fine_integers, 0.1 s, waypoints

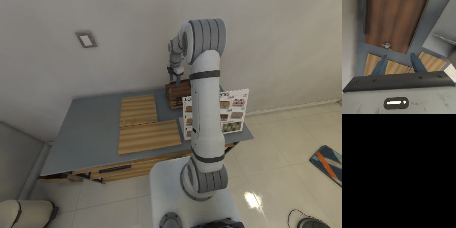R 647 -6 237, 0 0 -100, -89 -46 0, 58. Base. Head -10 53. Camera -5 137 755, 59 -11 -80, -18 -98 0
64693,-610,23694,-26790,16327,-39,5780,0,0,0,-1784,9288

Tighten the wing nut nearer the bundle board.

63370,-1327,24780,-26849,16328,17,6997,46,2,0,-1744,9269
